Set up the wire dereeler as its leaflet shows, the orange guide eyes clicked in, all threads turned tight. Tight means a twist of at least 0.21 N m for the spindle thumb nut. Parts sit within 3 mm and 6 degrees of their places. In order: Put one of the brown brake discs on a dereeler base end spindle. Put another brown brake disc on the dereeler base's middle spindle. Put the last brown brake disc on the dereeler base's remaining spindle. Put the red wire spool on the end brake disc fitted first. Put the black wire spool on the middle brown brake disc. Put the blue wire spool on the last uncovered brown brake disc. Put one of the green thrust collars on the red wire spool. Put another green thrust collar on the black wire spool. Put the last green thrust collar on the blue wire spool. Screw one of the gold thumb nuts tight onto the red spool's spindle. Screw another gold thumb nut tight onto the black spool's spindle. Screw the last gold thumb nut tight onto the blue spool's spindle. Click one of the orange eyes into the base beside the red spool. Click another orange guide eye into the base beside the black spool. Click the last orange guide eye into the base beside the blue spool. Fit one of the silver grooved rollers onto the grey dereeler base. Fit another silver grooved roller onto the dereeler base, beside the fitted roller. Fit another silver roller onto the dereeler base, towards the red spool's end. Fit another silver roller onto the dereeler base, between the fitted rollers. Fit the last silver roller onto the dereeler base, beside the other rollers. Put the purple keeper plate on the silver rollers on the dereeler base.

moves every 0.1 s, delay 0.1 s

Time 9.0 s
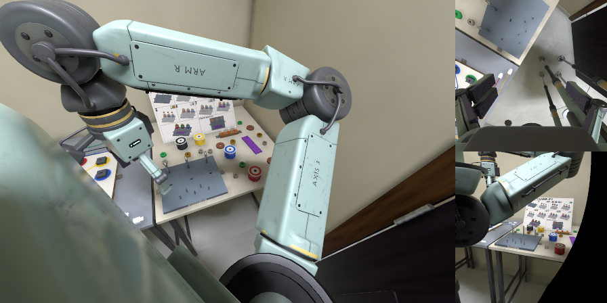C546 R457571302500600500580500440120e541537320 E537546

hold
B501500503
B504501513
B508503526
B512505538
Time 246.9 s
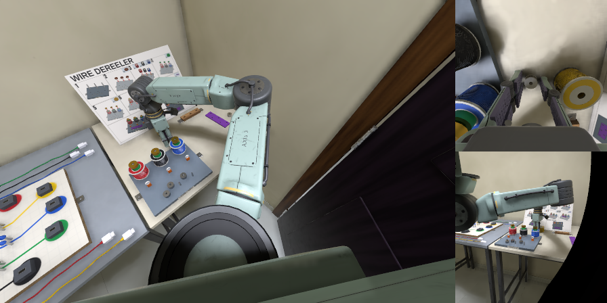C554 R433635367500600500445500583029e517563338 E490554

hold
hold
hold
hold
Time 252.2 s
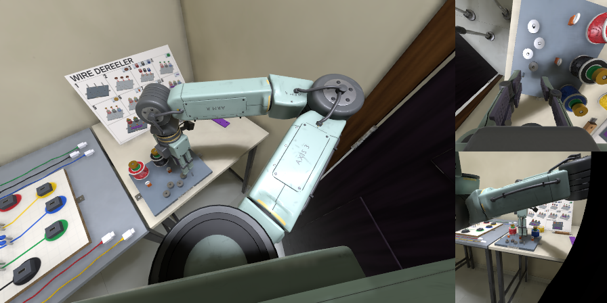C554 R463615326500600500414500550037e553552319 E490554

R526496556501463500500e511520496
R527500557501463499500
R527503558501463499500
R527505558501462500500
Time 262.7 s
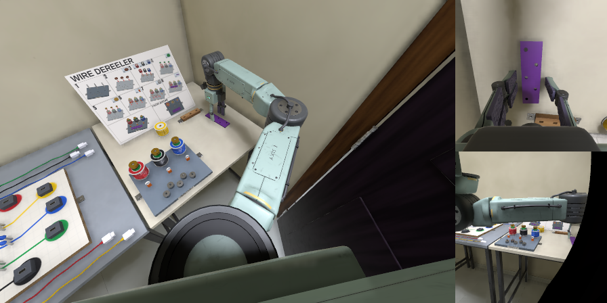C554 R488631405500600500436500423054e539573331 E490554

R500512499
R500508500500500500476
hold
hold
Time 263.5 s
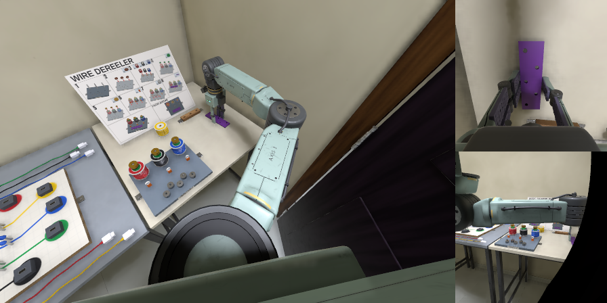C554 R488635405500600500436500423039e539575331 E490554

hold
R500498500
R499487499500501500500
R498474496500502500500
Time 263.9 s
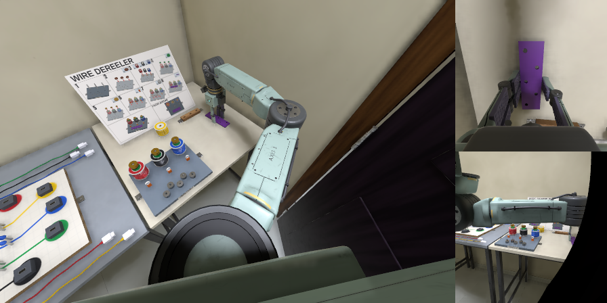C554 R487635405500600500436500423039e539575331 E490554

R495461486500507500500
R491456473500514500500
R487461461500521499500
R483470451499527500500e517487488
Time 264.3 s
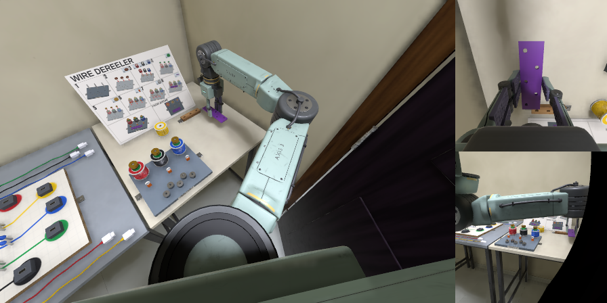C554 R485618397500600501425501434039e542568329 E490554

R480481444499530500500
R479489442499531500500
R479495440498532501500
R480500441498532501500
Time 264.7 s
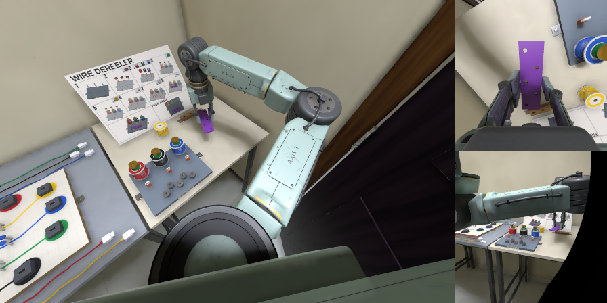C554 R476610373501600502404501472039e550562324 E490554

R479504440499532500500
R479506441499531500500
R478508440499532501500
R479511441499532501500
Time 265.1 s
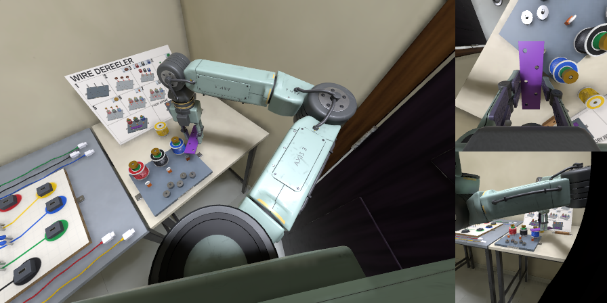C554 R468612348501600501402500519039e553558320 E490554

R479514442499531501500
R479516443499531500500e487491507
R483517451499526500500
R486519459499522501500
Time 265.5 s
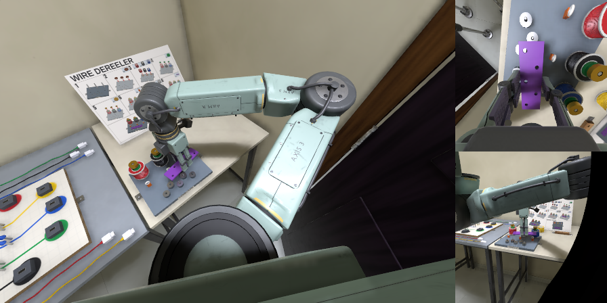C554 R459618324501600501420500560039e550552321 E490554

R491517474499514501500
R495513488499506501500
R498507496
hold
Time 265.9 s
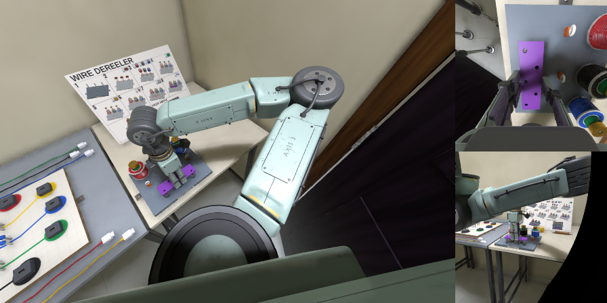C554 R456624314500600500431500573039e545551324 E490554

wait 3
R500501500
R500503500
R500504501500501500500
R500504501
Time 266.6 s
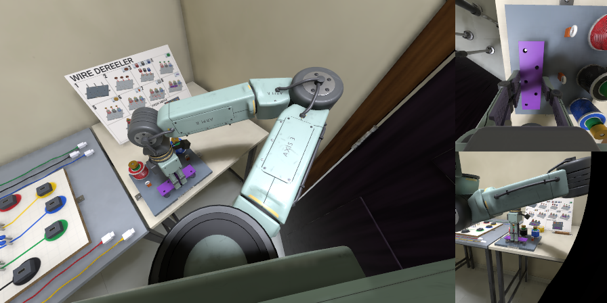C554 R456625314500600500431500573039e545552324 E490554

R500504500
R500504499
R500504500
R500504500
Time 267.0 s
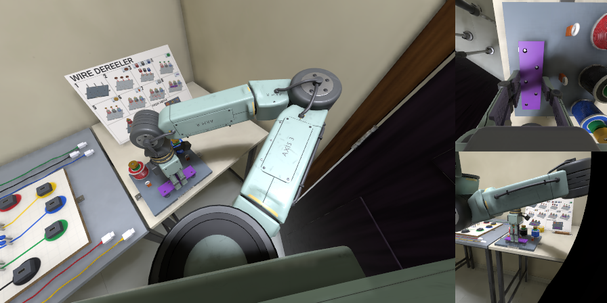C554 R456627314500600500432500573039e545552325 E490554

R500503500500500500510
R500502500500500500509
hold
hold
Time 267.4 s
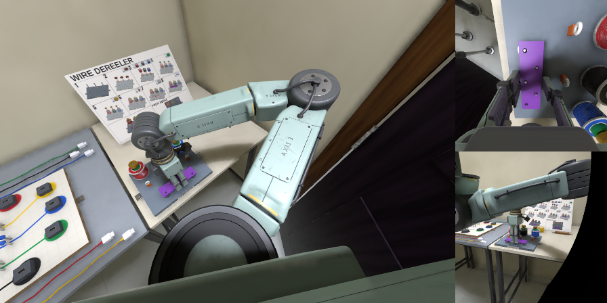C554 R456628314500600500432500573045e545553325 E490554

hold
hold
R500490500
R500478500
R500464500
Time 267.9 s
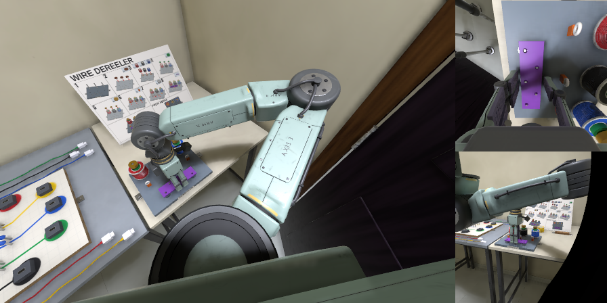C554 R456627314500600500432500573048e545552324 E490554

R500455500500500499532e502483493
R500458500
R500466500
R500476501
